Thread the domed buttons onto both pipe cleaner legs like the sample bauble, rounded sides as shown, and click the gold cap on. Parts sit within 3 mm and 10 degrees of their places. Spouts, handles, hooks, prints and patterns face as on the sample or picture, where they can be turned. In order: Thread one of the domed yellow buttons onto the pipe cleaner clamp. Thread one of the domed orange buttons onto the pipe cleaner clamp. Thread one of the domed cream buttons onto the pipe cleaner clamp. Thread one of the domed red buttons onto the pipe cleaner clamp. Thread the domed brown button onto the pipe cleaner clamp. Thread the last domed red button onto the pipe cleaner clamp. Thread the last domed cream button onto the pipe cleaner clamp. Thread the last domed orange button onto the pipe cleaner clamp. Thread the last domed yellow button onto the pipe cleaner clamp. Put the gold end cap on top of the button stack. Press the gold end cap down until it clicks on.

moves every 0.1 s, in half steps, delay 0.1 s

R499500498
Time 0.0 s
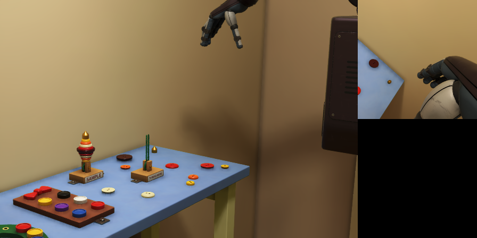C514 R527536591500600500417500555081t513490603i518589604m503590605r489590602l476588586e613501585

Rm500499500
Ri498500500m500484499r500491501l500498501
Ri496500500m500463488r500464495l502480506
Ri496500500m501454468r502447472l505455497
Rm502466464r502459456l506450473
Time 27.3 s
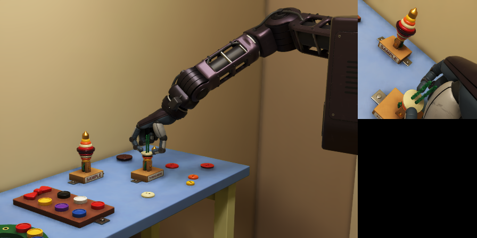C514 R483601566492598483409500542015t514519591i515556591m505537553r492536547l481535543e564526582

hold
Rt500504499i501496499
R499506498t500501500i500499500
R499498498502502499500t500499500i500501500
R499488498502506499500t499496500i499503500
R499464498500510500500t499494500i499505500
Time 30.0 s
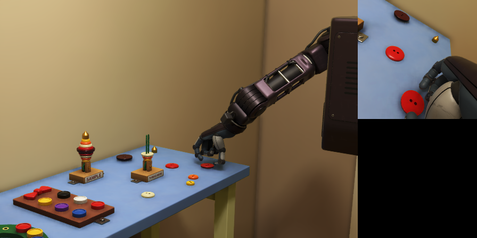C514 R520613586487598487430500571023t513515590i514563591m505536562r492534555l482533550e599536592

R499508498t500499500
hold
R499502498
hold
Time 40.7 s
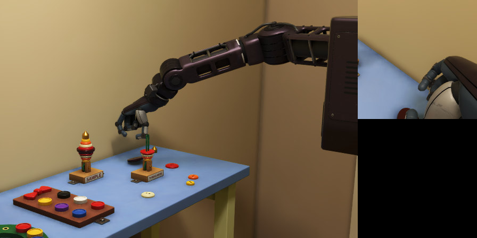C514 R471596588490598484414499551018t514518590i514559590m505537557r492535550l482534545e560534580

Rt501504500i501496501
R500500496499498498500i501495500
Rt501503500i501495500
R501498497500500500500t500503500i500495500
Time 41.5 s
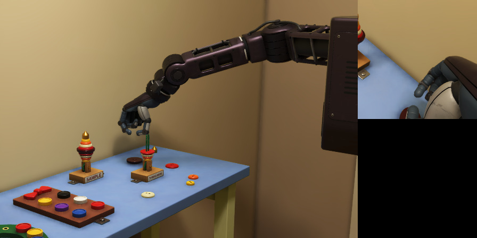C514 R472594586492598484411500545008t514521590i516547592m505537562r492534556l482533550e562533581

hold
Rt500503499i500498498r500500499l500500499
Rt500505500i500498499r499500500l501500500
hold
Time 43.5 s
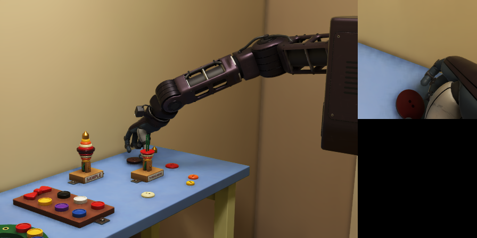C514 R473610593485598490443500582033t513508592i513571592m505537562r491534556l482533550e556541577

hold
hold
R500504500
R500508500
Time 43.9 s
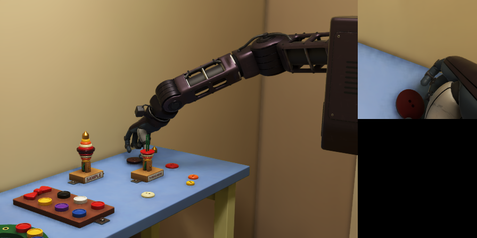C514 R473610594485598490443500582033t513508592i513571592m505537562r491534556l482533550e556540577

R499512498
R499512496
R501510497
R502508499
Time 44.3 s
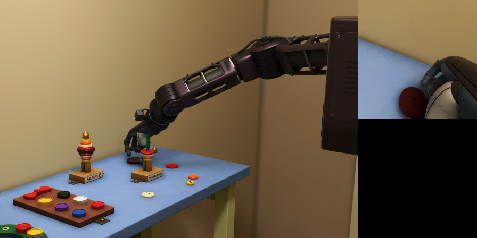C514 R473612593485598490443500582033t513508592i513571592m505537562r491534556l482533550e555542576

R502506499
hold
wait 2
Rt500505498i500495499
hold
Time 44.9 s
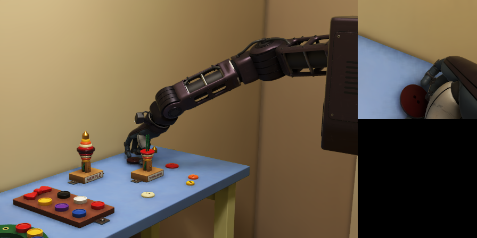C514 R473614594485598490443500582033t513508592i513570592m505537562r491534556l482533550e555543576

Ri500496500
Rt501505500i501495500
Ri501495500
R499500498t500499500i500499500
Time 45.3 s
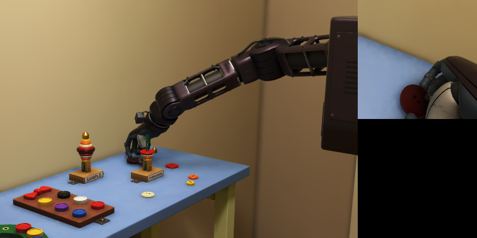C514 R473614594485598490443500582025t513514590i513565592m505537562r491534556l482533550e555543576

Rt500502499i500497499m500500499r500500499l500500499
Rt500503499m500500497r500500497l500500498
R501494497500496500500t500505500i500496499
R501486497500490500500m500500497r500500497l500500498
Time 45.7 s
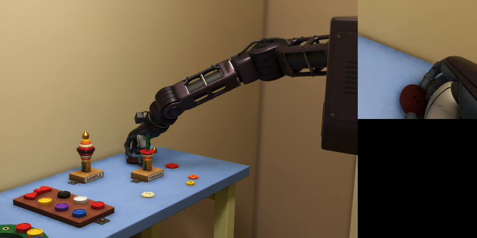C514 R473613594485598489442500582024t513514590i513564591m505537560r491534553l482533548e555543576

R502472495500482500500i501495499m500500497l500500498
R504454488500472500500t500505499i501494499r500500498
R508438477500464500500t501506498m500500497r500500498l501501498
R512426465500462500500
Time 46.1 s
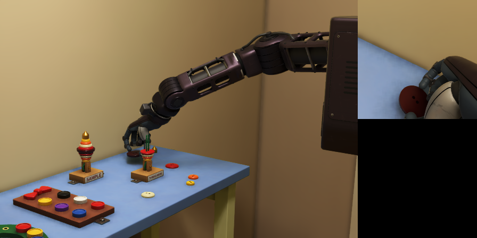C514 R473607592487598487431500572024t513514591i514564592m505537557r491533551l482533546e558540578

R515424456500464500500i501493498m500500498r500501498l501501498
R519424443500462500500t500506499m500500498r500501498l500500498e532448518
R522434436500462500500e527454513
R524440429500462500500e528460511
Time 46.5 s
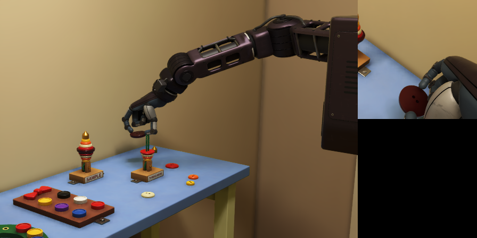C514 R477591582490598484413499550024t514515591i514564592m505537554r492534549l482534544e565530583

R525458431499464498500m500501499r500501499l500501499
R524474433499464498500
R518494446499466498500
R510506466498472501500
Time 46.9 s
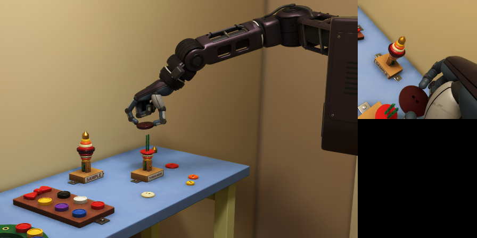C514 R482584567496598483403500523024t514515591i514564592m505538553r492535548l482535543e570524585

R505510481498482501500r500501499
hold
hold
hold
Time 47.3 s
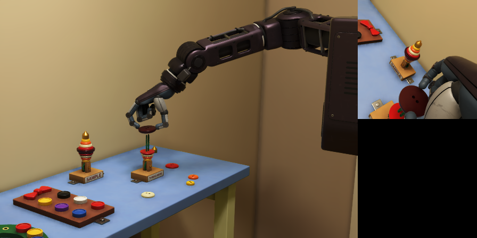C514 R483585565497598482401499515024t514515591i514564592m505538553r492536547l482535543e571525585

R501504497500512500500
R502508499500522500500
R502510499500518500500
R501512497
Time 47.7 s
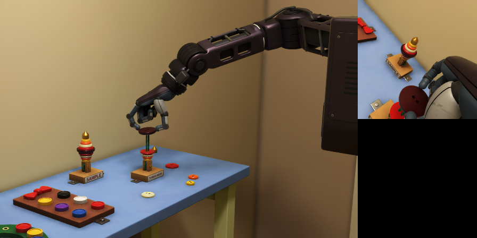C514 R483586565495598482403500524024t514515591i514564592m505538553r492536547l482535543e570525585

R501512497
R501516497
R501526497
R501534497e490514497
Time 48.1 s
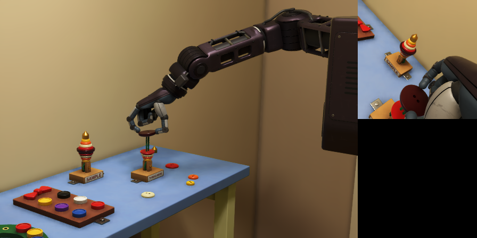C514 R483588565494598482403499526024t514515590i514564592m505538553r492536547l482535543e570526585

R501544497501500497500e488516496
R502552499
R502546499
R502534499
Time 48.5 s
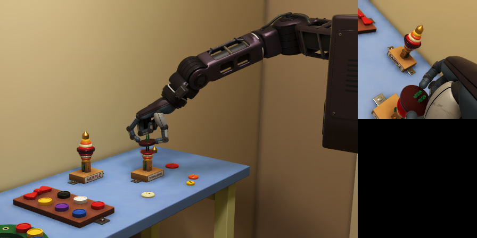C514 R483596565494598482403499526024t513515590i514564591m505538553r492536547l482535543e569530585

R502522499
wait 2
Rt500503500i500496500
R500510500t499500500i500499500
R500502500499502498500t499498500i500502500
R500490500499506498500t499496500i500504500
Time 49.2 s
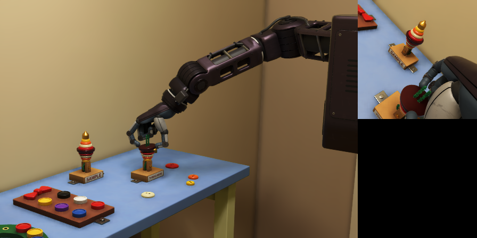C514 R483597565494598482403499526024t513515590i514564591m505538553r492536547l482535543e569531585

R503466503500510500500t499496500
R508452510500514500500t500497500
R526480535502514499500t500498500i499502500m500499504r500500503l500499503
R542524559502514499500m500498506r500499503e543508518
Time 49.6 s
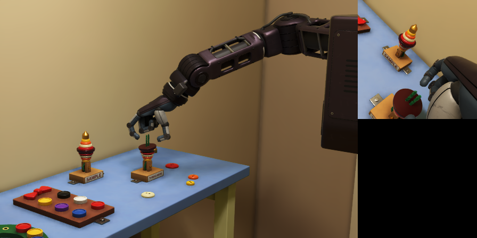C514 R484591566494598482405500532030t512511590i514568591m505538553r492536547l482535543e570528586

R548556569500514500500t500499500m500499506r500498506l501498505e548522518
R547568566500514500500t500499500m500500505r500499503l500500503
R537568552500516500500r500500503l500500502
R528558540500516500500m500500502r500500502l500500501
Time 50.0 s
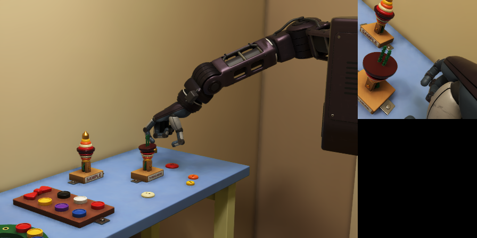C514 R494602581492598483410500543031t512510591i513569591m505537561r492534553l482533548e581534589

R518542525500512500500l500500501
R512526515502508499500m500500501r500500502
R506512504r500500501l501500501
R502504499500502500500l501499501
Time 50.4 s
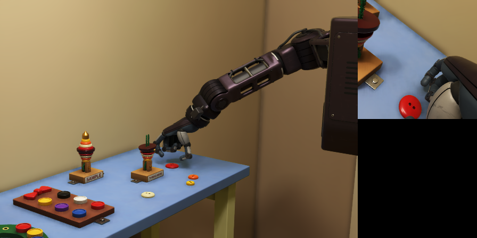C514 R497610586491598484413500550031t512510591i513569591m505537562r492534555l482533549e582538590

hold
hold
R499504498t500503500i500495501
R499510498t501504500
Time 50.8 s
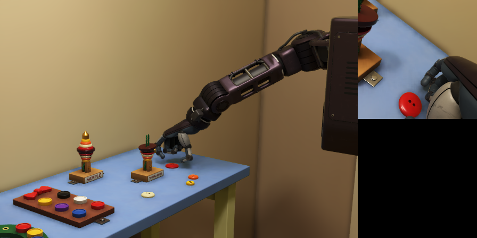C514 R498611587491598484414500551031t512510591i513569591m505537562r492534555l482533550e582539590

R499514498i500498500
R499514498t501510498i501491497m500500498r500500499l500500499
R499512498t500502500i501496499m500500499r500499500l500501500
R501508497t500506499i501492498m500500498r500500498l500501499
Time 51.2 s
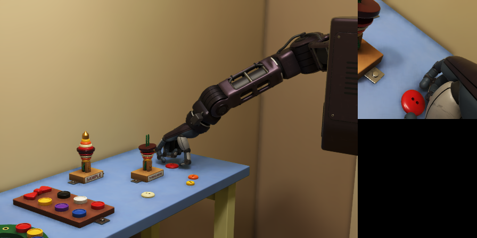C514 R497614587491598484414500551022t513515590i514563591m505537562r492534555l482533550e582540589

R501506497t500496501i499504502m500500501r500500501l500500501
Ri499505501
Rt500496500i499506501
Ri500503500
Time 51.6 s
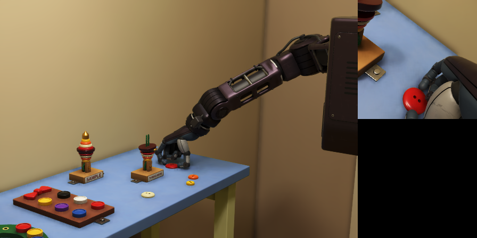C514 R497615587491598484414500551022t513516590i513563591m505537562r492534555l482533550e581541589

R501502497
Rt500498501
Rt500503501i500496501
hold
Ri500495500
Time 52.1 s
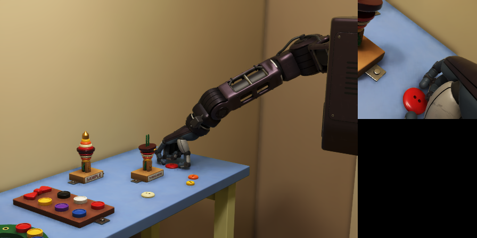C514 R497615587491598484414500551022t513515590i514563591m505537562r492534556l482533550e581541589

Rt501503500i501495500
Ri501495500
R500502500t500499500i500499500
Rt500501500i500498499r500500499l500500499
Rt499503499i500496498m500500497r500500497l500500498
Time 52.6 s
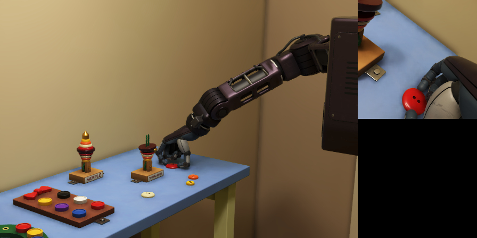C514 R497615587491598484414500551019t514517590i514559591m505537562r492534555l482533550e582541589

Rl501500498
R499494498t500504499i501494498r500500498l501500498
R499484496t500505499m500500497r500500498l501500498
R495464491500498500500t500504499i501494499r500500498l500500498e501474502
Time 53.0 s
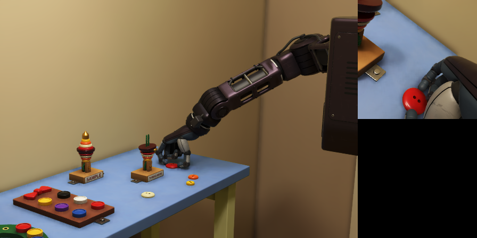C514 R497614587491598484414500551018t514517591i514559591m505537559r492534553l483533548e582541589

R492448484500496500500t500502499i501496499m500500497r500500498l500500498e499466503
R484434476r500501498l500501499e496460501
R479426467500496500500
R473420459m500500501r499501500
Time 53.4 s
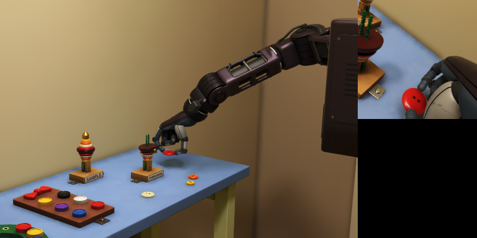C514 R495603583491598484413500549018t514517591i514559592m505537556r492534550l482534546e581535589

R471424453502496499500
R468430450
R466440445500496500500
R467464446e464474484
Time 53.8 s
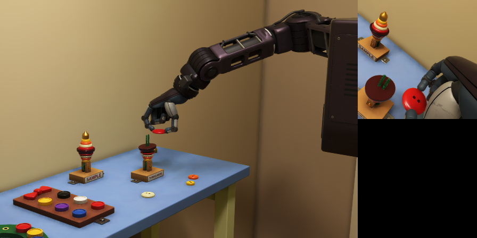C514 R488588574491598484412500547018t514517591i514559592m505537557r491535550l482534546e577527588

R471486451500496500500e464486484
R479504467
R489514483
R497510493
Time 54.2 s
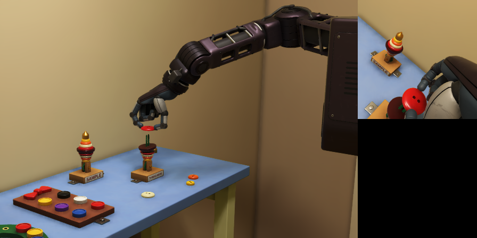C514 R483586565492598484411500545018t514517591i514559592m505537557r491535550l482534546e569525584

R500504496
R501500497
hold
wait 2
R502504499500502500500
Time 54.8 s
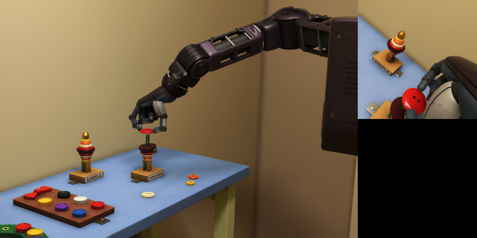C514 R483587565492598484411500545018t514517591i514559592m505537557r491535550l482534546e569525584

R502508499500504500500
R500510500
R499510498
R501512497
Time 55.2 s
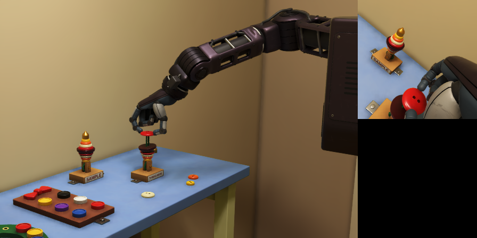C514 R483589565492598484411500547018t514517591i514559592m505537557r491535550l482534546e569526584

R501518497
R501532497
R501542497t500503499i500495499
R499542498m500500499r500500499l500500499
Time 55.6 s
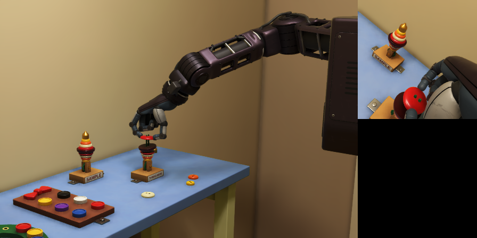C514 R483592565491598484411500547018t514518590i514559591m505537557r491535550l482534546e568528584

R499536498m500500498
R501524497r500501499
hold
hold
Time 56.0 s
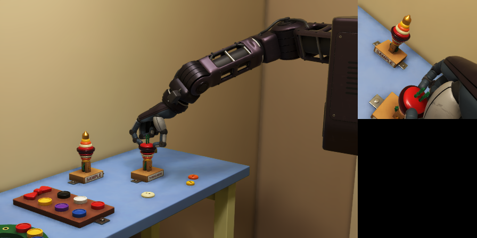C514 R483596565491598484411499547018t514518590i514560590m505537555r491535549l482534545e568532584

R499514498i500495500
R499510498t500501500i500498500
R499504498499502498500t500499500i500501500
R499490498499504498500t500497500i500503500
R501466497500508500500t499495500i499504500e502472499
R502444489500510500500i499504500m500500501r500499501l500500501e502464499
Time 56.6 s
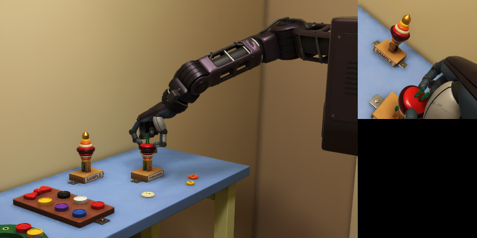C514 R483596565491598484412500548020t514517590i514561590m505537555r491535549l482534545e568531584

R505448457500510500500i499503501m500500504r500500502l500500502e491468493
R506468427500510500500m500500505r500500503l500500502e478482487
R507512412502510499500m500500505r500500503l500500502e462510480
R507548414500510500500e454530475
